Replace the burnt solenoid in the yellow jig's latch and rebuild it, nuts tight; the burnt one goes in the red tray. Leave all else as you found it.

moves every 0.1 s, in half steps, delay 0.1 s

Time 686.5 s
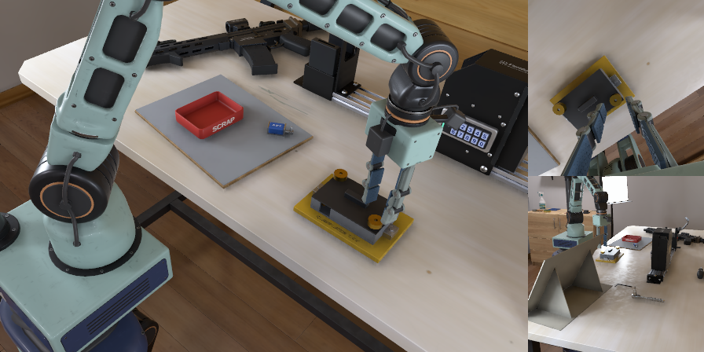C543 R553645395500600500543500410041e473541387

R500534500
R499534498
R500528500
R500520500
R500512500
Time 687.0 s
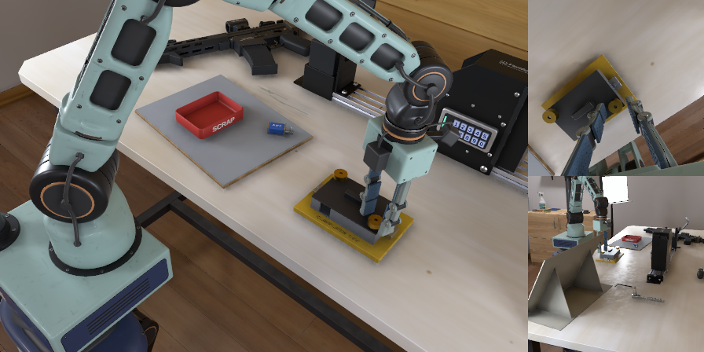C543 R553653395500600500543500410041e476543387

R500506500
hold
hold
R500500500500502500460
hold
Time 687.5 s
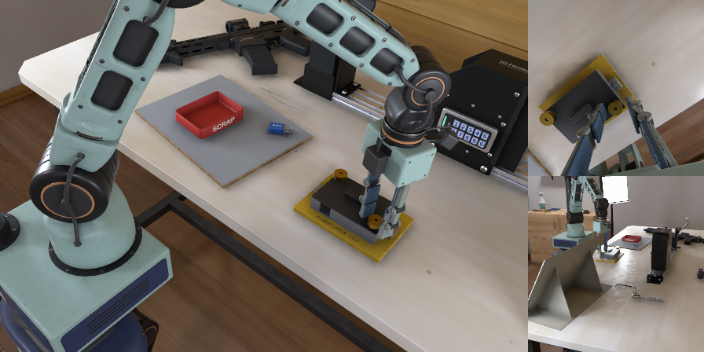C543 R553654395500600500543500410039e476543387

hold
hold
hold
hold
hold
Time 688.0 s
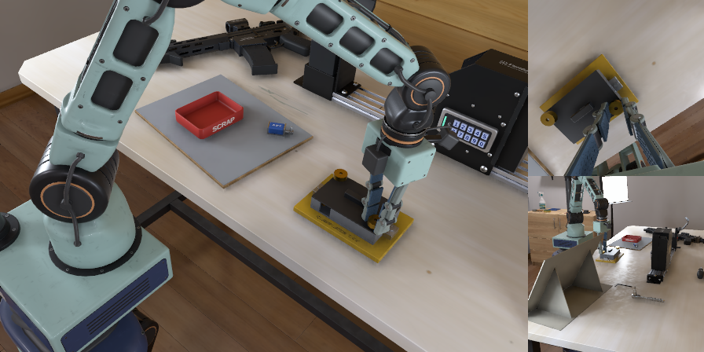C543 R553654395500600500543500410023e476543387

hold
R501498497499456498500
R501498497499412498500e500500480
R501498497499396498500
R501498497501394497500
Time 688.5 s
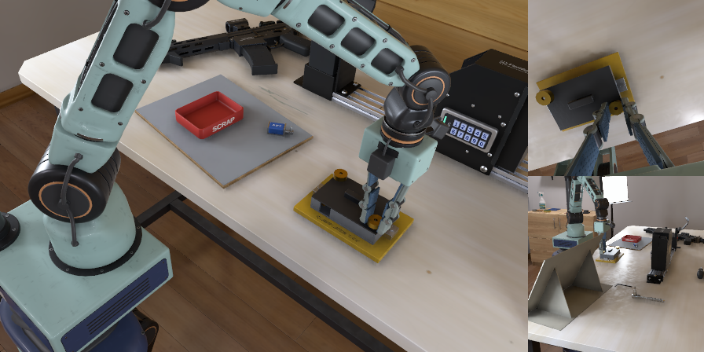C543 R553654395500600500582500443023e476543384

R501498497502394499500
R501498497502396499500
R501498497502396499500e501502476
R501498497502396499500
R501498497502396499500
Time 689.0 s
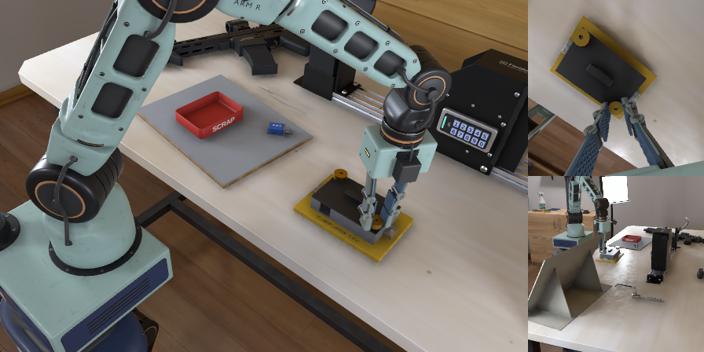C543 R553654395500600500593500538023e477544379

R501498497501396497500
R501498497501396497500e502504473
R501498497501394497500
R501498497502396499500
R501498497502396499500
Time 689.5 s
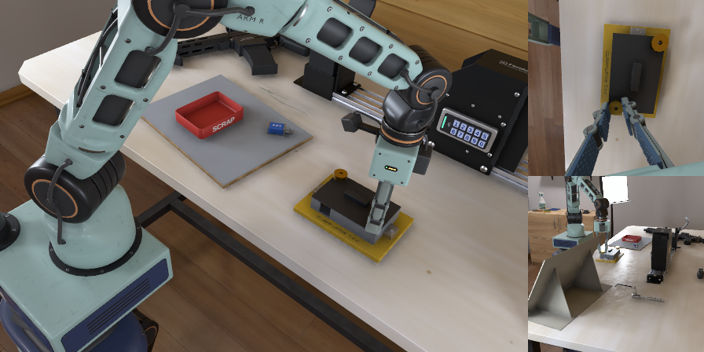C543 R553654395500600499519501598023e478545373

R501498497502396499500
R501498497502396499500e502508469
R501498497502396499500
R501498497502396499500
R501496497502396499500e505512465
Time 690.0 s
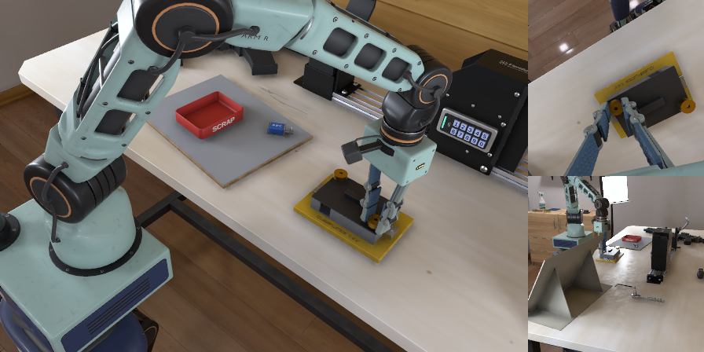C543 R553654395500600499436501577023e479547368

R501496497502396499500
R501496497502396499500
R501496497502396499500
R501496497502396499500e509520459
R501496497502396499500
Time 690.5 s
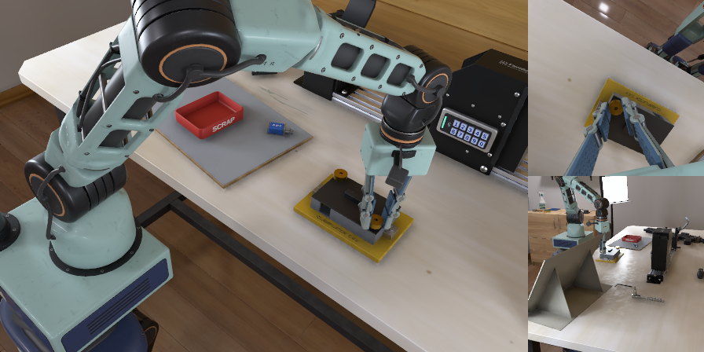C543 R553654395500600499401500488023e480550359

R501496497502394499500
R501496497502396499500
R499496498502396499500e510528461
R499496498502402499500
R501496497502440499500
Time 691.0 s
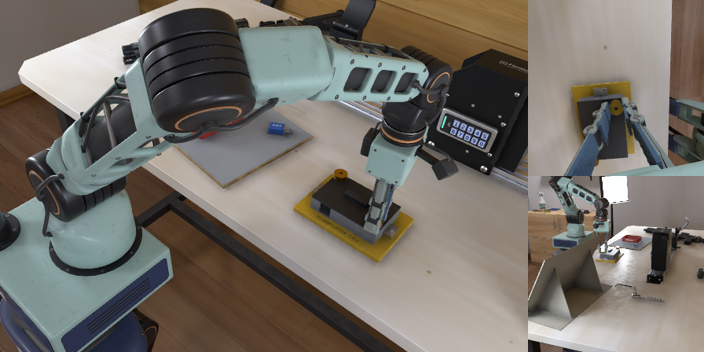C543 R553654395500600499463499407023e484558347

R501496497502480499500
hold
hold
R499496498502500499512
hold
